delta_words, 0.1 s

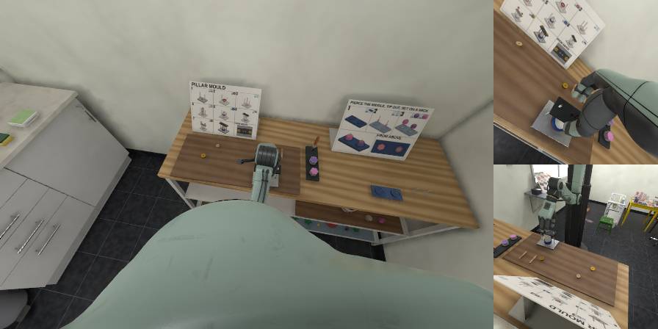R 78 733 450, 6 100 -4, 13 3 99, 62, tips 19 15 149, 31 97 149, 8 96 150, -13 48 79. Camera 896, 0 86 52, 100 0 0

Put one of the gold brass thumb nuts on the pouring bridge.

R up 24 open 1t500500500i500500500m500501500r500500500
